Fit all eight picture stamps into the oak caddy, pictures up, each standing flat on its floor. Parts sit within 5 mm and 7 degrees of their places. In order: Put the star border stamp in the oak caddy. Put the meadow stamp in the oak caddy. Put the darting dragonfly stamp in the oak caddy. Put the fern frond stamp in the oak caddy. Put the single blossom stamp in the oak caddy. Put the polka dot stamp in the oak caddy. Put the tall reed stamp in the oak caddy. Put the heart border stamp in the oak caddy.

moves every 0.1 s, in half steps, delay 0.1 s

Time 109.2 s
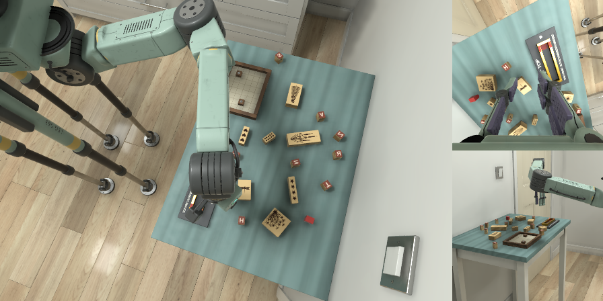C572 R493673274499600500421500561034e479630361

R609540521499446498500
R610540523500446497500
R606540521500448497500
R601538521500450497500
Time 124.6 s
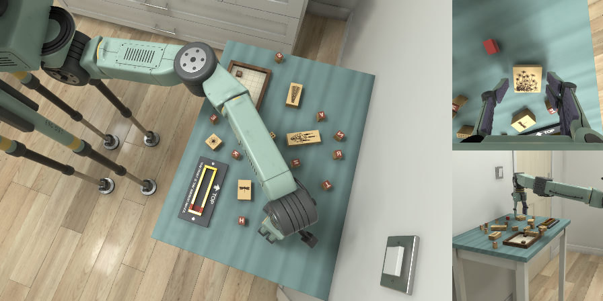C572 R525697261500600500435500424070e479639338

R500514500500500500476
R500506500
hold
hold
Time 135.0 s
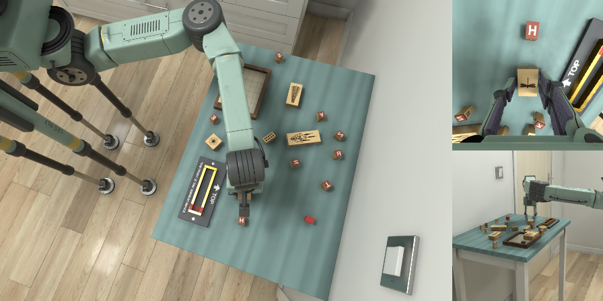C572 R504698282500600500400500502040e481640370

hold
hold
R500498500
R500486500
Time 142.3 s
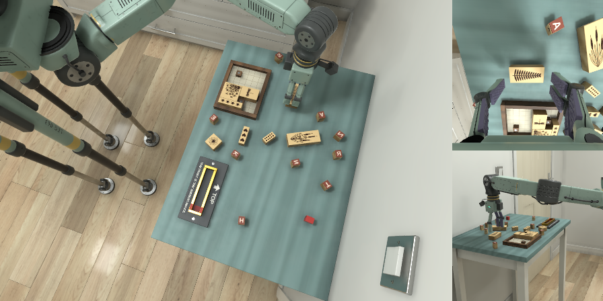C572 R541691357499600500474500403088e467635407

R500504500
hold
hold
hold
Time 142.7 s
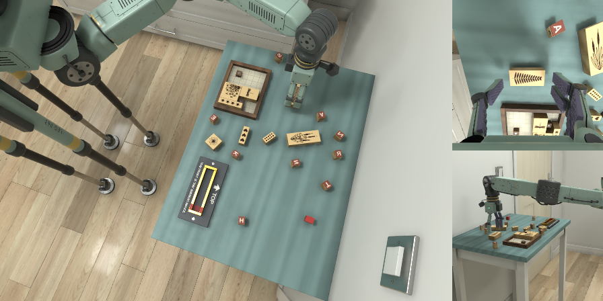C572 R542692357500600500474500403089e467636406

hold
hold
hold
R500502500
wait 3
R500510500500498500500
R501518502
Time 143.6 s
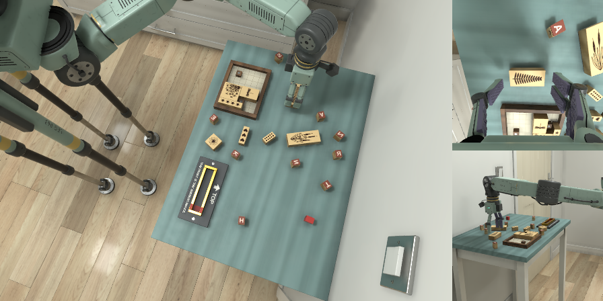C572 R542693357500600500474500403089e467636407

R500526503
R498530501
R500526500
R502514499500500500477
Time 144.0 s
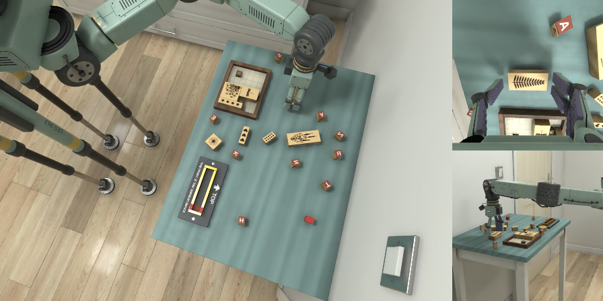C572 R542698357500600500475500403089e467638407

R500506500
hold
hold
hold
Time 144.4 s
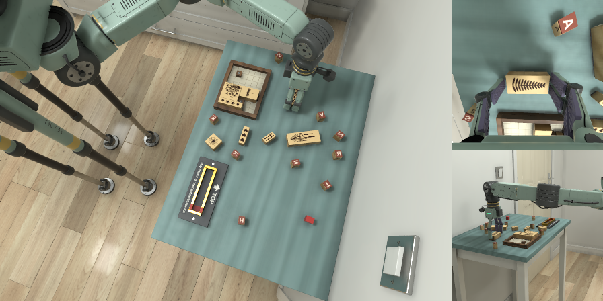C572 R542700357500600500475500403075e467639407

hold
hold
hold
R500498500
R500486500
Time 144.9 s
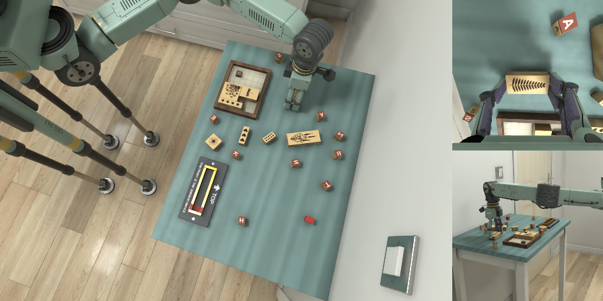C572 R542700357500600500475500403074e467639407

R500472500
R494458502500492500500
R487450506500482500500
R475452514500464500500
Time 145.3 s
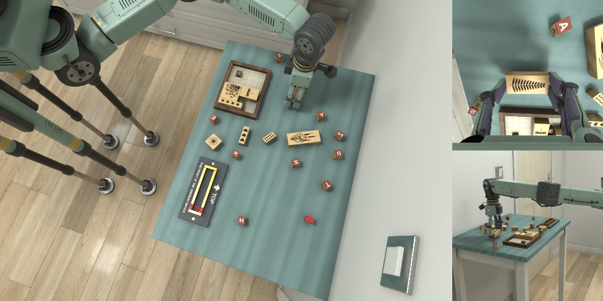C572 R541693358500600500479500402074e466635408

R462464523500446500500
R451478529500432500500
R444484533498422501500
R441492533498420501500
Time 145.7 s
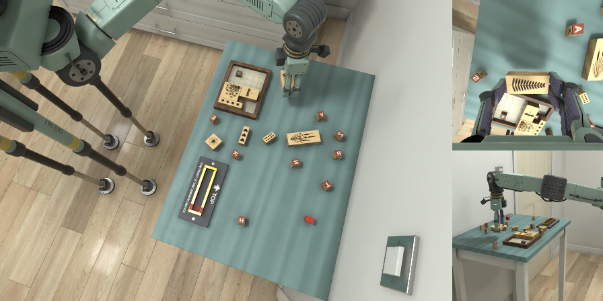C572 R534687362501600501515500401074e460630414

R442496535500418503500e452484542
R442500535500416503500
R444500533498420501500
R449502529500428500500
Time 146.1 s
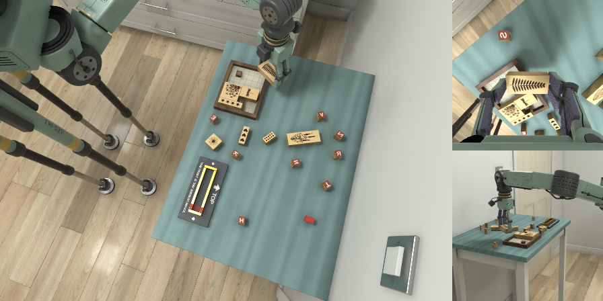C572 R521685369500600500569500428074e449626424

R456506525501438502500
R469512519500456503500
R481516512498474501500
R493520504500488500500
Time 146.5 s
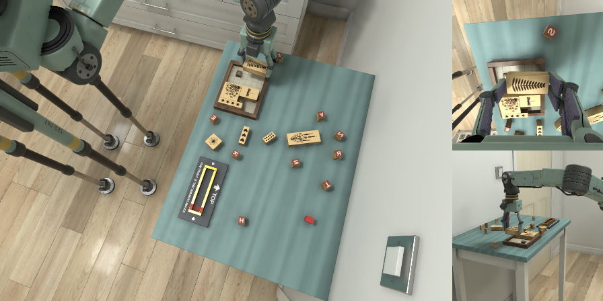C572 R512687375500600500595500467074e439622430

R498524501
R500522500
R500516500
R500510500
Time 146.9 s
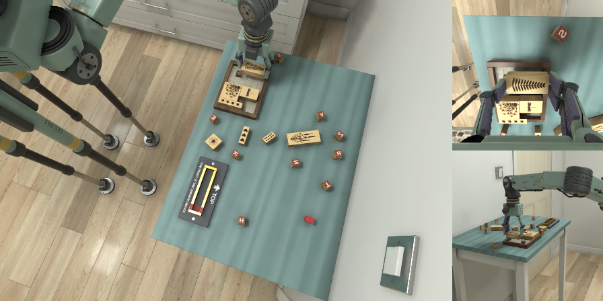C572 R511692375500600500596500471074e439623430

R500506500
hold
hold
hold
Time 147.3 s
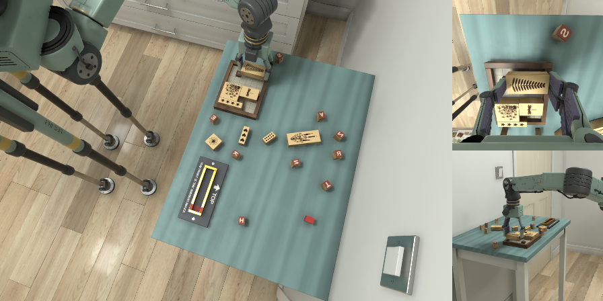C572 R511693375500600500596500470074e439624430

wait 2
R500502500
hold
R501506502
R501508502
R501510502
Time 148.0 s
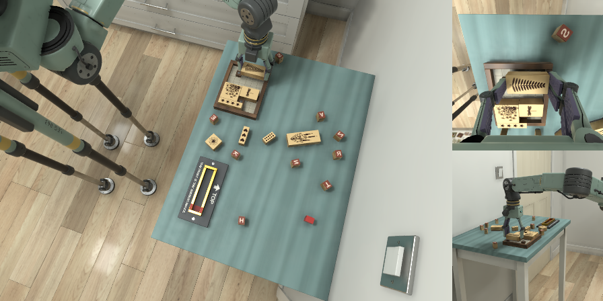C572 R511694376500600500596500470074e439624430

R501510502
R500512503
R501512502
R500510500
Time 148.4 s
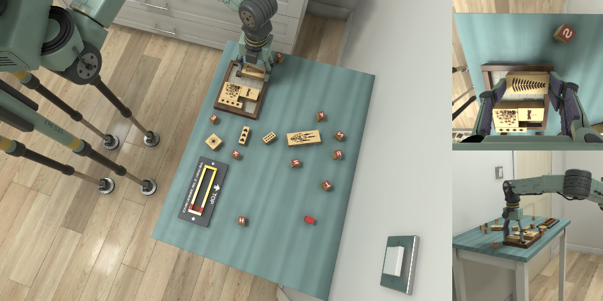C572 R511697376500600500596500470074e440626430

R500508500
R500506500
hold
hold
R500500500
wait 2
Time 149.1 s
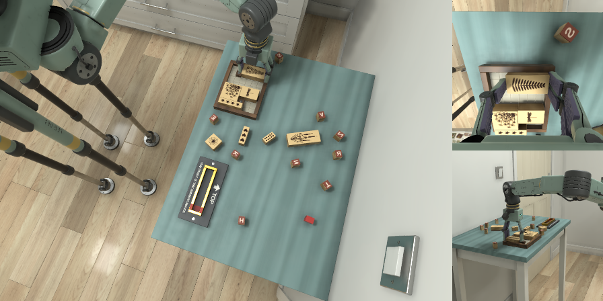C572 R511698376500600500596500470074e440626431

hold
R500500500500500500510
R500500500500500500506
hold
hold
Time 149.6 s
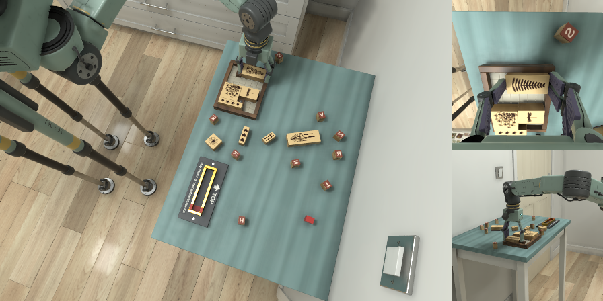C572 R511698376500600500596500470080e440626431

R500498500
R500494500
R500486500
R500474500
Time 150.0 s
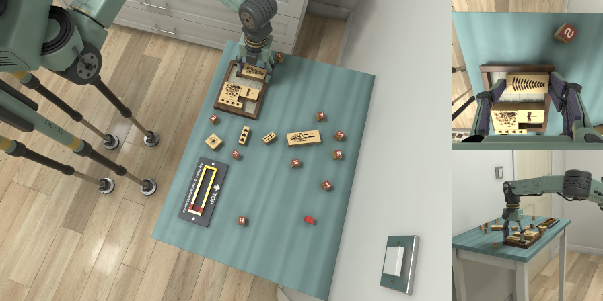C572 R511696376500600500596500470080e440625430

R499466498
R494466490500502500500
R486472472500508500471
R472486444500514500500e513504494
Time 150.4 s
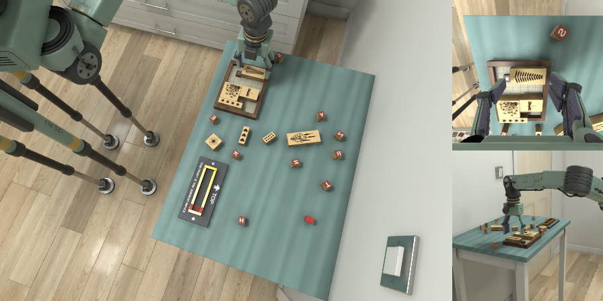C572 R510689373501600500595500468080e439622429

R461498422498518501500e526526493
R454502405498522501500e534520484
R448500399500524500500e537502473
R446498396500524500500e541492464
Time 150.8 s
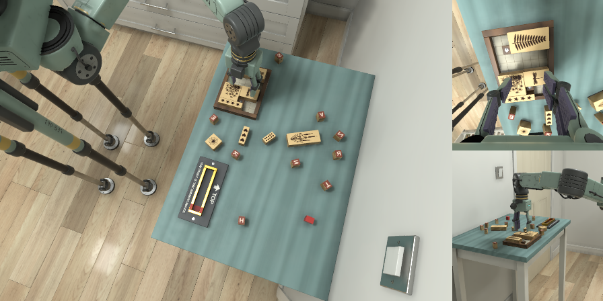C572 R502689357500600500590500456055e443625428

R446500393500524500500e545492458
R449502396498524501500
R448502399498524501500
R452502406498522501500
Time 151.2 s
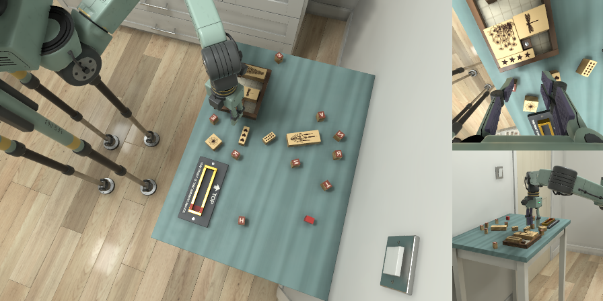C572 R490689335500600500580500440051e453623419

R461504425500518500500
R475506453500512500500
R485508474498506501500
R496508490
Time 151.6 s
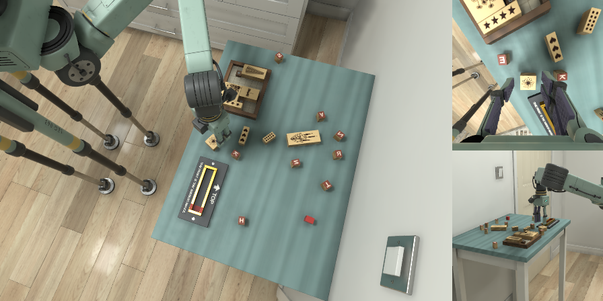C572 R483690321501600501573500431051e461621408

R502506499
hold
hold
R500500500
hold
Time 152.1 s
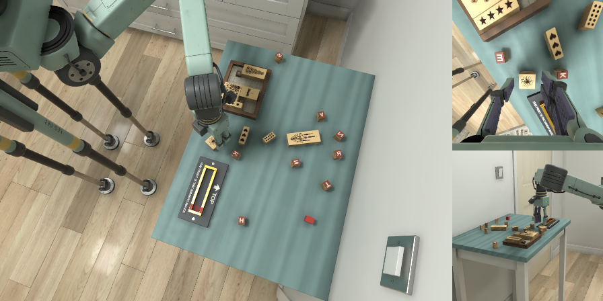C572 R483691320500600500573500431051e461622408

hold
R498508501500502500500
R498518501
R500528500
R500532500
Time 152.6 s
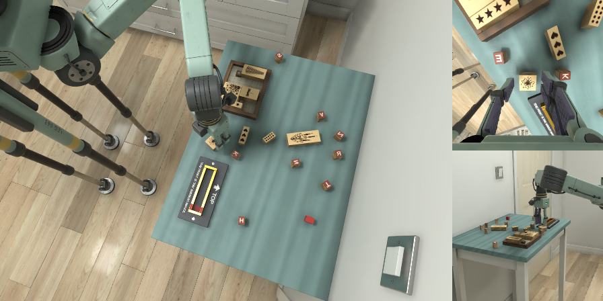C572 R482695320500600500572500431051e462624408

R500526500
R500514500500500500476
hold
hold
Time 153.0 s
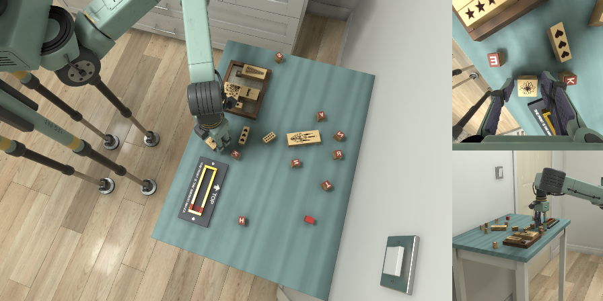C572 R482698320500600500572500431049e463625408

hold
hold
hold
R500498500
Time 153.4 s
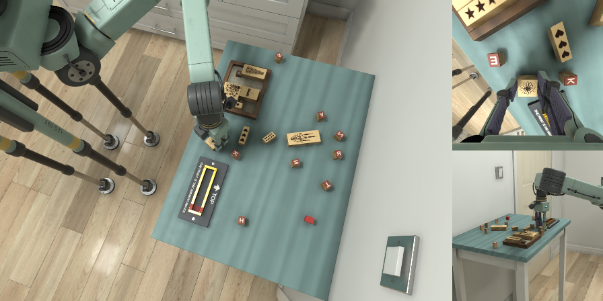C572 R482698320500600500572500431036e463625408

R500488500
R501472502
R507458508500496500500
R517450520500492500500e483486515
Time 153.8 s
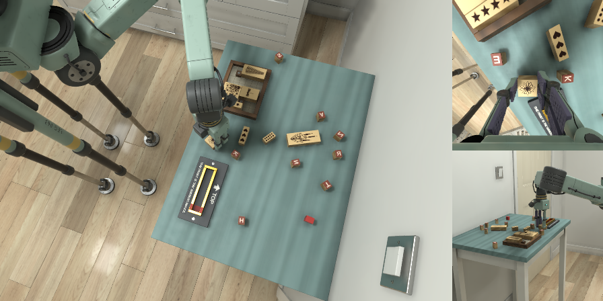C572 R483694320500600500572500431036e462624408

R536456541500482500500
R553468560500472500500
R570478580500464500500
R577486587500460500500
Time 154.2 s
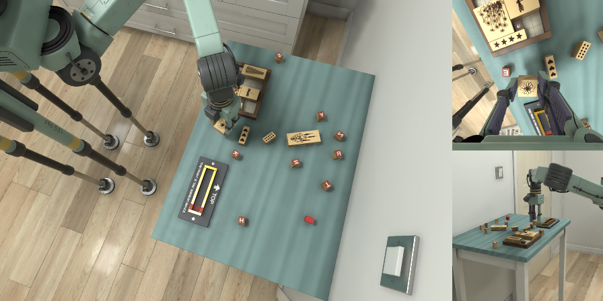C572 R494685333500600499584500446036e455621415

R572496585502462499500
R561506572502468499500
R544512550502476499500
R527516527502486499500
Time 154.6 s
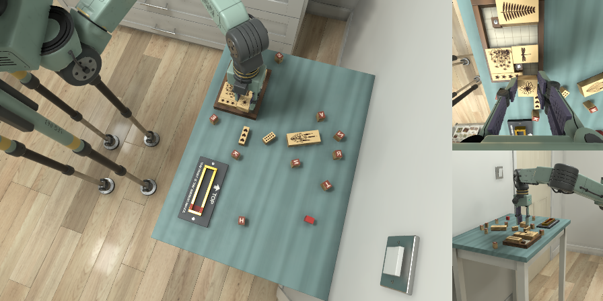C572 R506685347500600499594500467036e451621419

R511516512
R503514503
R500508500500500500500
R499506498
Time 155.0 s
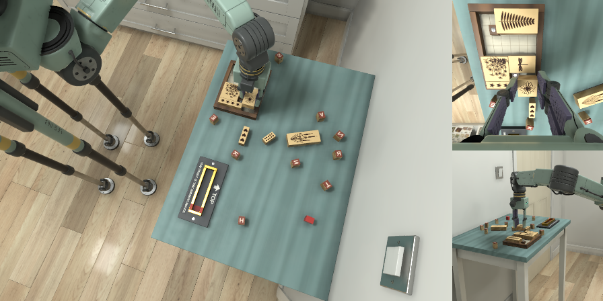C572 R508689350500600500595500470036e451623420

hold
hold
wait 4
R500504500
R500506500
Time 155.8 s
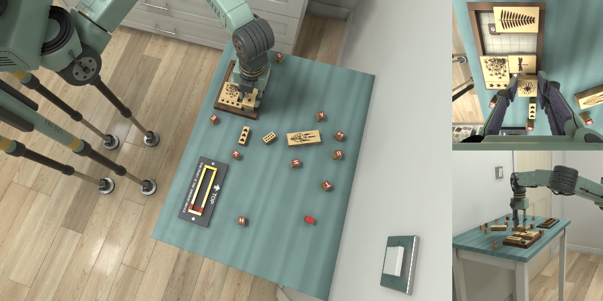C572 R508689349500600500595500470036e451623420

R500510500
R500510500
R500510500
R501508502
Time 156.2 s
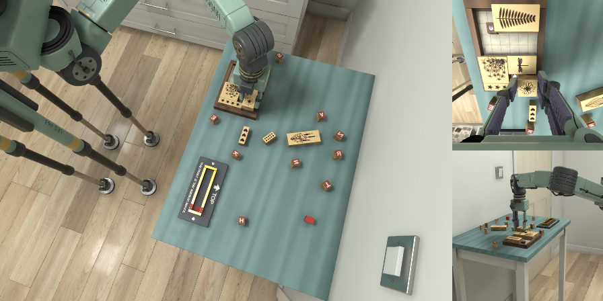C572 R508691349500600500595500470036e452624420

R501510502
R500510500
R499510498
R500510500
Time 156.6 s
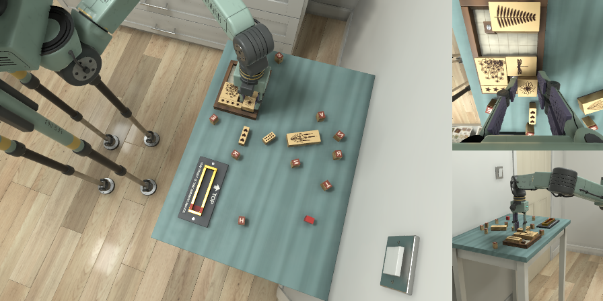C572 R508693350500600500595500470036e452625420

R500510500e503512503
R500510500
R500510500
R500508500
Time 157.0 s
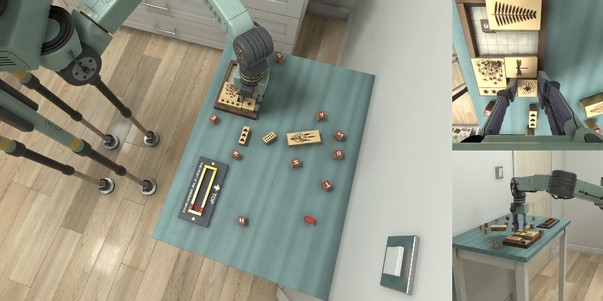C572 R508696350500600500596500470036e453627421

R500508500
R500508500
R500500500
R500498500
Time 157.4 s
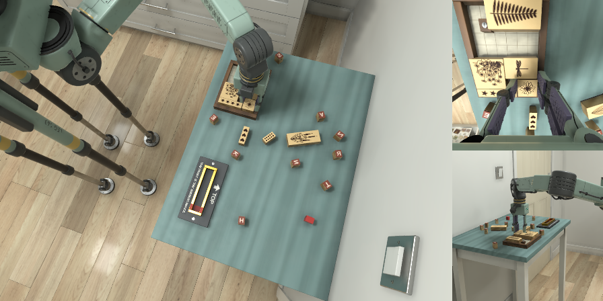C572 R508696350500600500595500470036e453627421

hold
hold
hold
hold
R500498500500500500510
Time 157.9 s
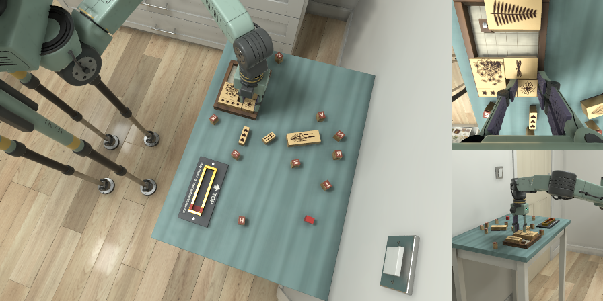C572 R508696350500600500595500470036e453627421

R500498500500500500506
hold
hold
R500498500
R500494500
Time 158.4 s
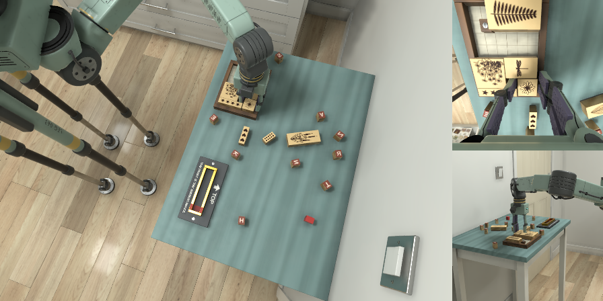C572 R508696350500600500595500470042e453627421

R500486500
R500476500
R500468497
R505472488500508500500
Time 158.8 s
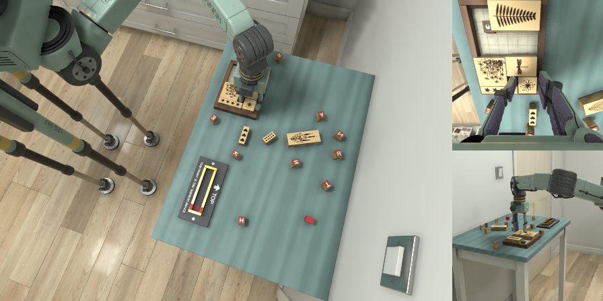C572 R508693350500600500595500470042e452625420

R513482473500518500490
R528492441500538500500
R541498411500556500500
R546502395500566500500
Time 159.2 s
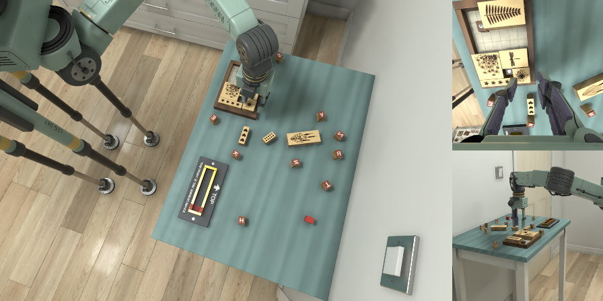C572 R511688343500600500590500457036e457624415

R543504401500564500500
R532506427500548500500
R520508456499528498500
R508508482499512498500
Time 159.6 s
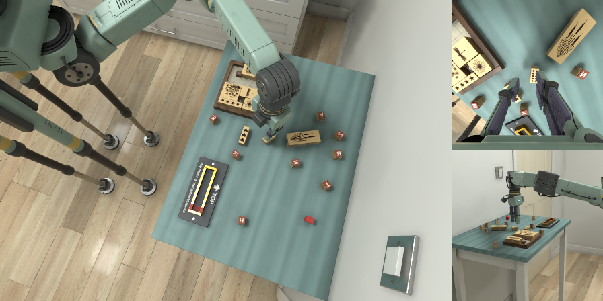C572 R520689322499600500561501421032e471629396

R502506496
hold
hold
hold
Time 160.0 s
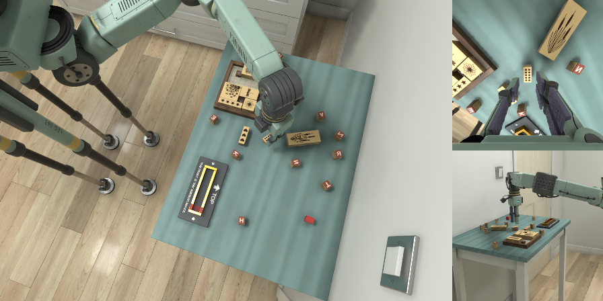C572 R521690321499600500559500419032e471629396

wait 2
R500510500500498500500
R500520500500496500500
R500530500
R500532500
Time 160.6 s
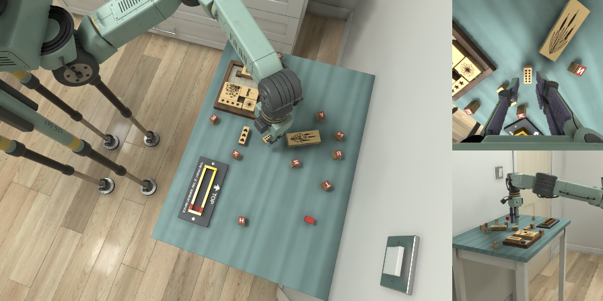C572 R521692321499600500560500420032e471630396

R500526500
R500516500500500497477
hold
R500502500500500500500
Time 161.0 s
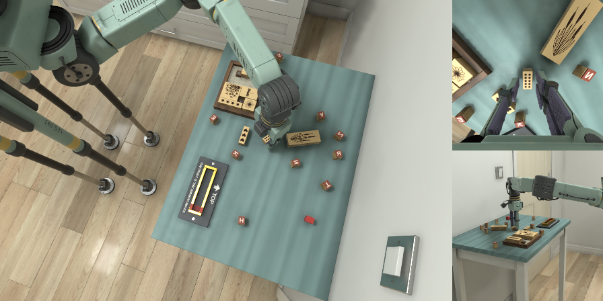C572 R521698321500600500560500420031e472633397

hold
hold
hold
R500498500
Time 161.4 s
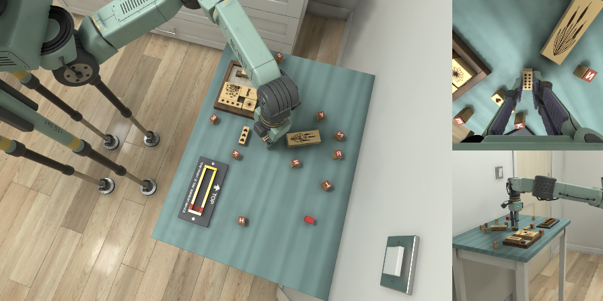C572 R521698321500600500560500420017e472633397

R500486500
R500472503
R496458511500504500500
R490450525500510500500
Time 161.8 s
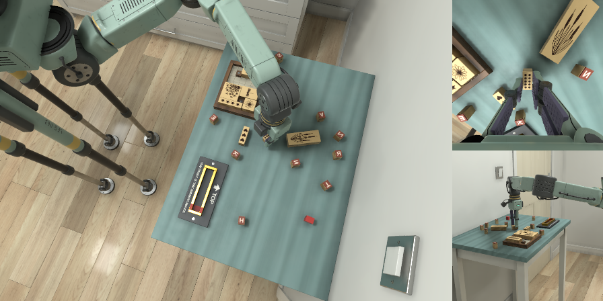C572 R521695321500600500560500420017e471631397

R481456551500522500500e473486542
R471464579501534502500e459496568
R461478598500544503500
R456486611500550503500
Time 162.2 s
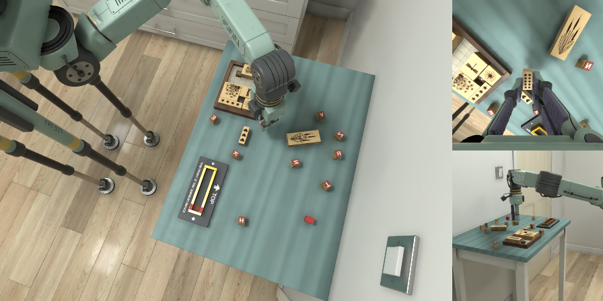C572 R517686331501600500547500412017e465628406

R456494616501550502500
R454500617501550502500
R456502616501552502500
R456502613500550500500
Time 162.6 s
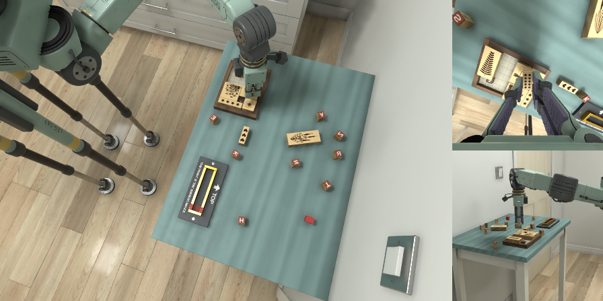C572 R508684356501600500512500401017e449630425

R459504605501546502500
R464508590501540502500
R476512561501528502500
R486516536501516502500
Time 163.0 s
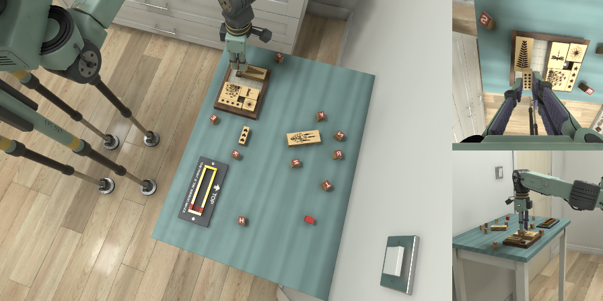C572 R498685380500600500475500403017e429636439

R495516515501506502500
R498514504500502500500
R500508500
R500504500
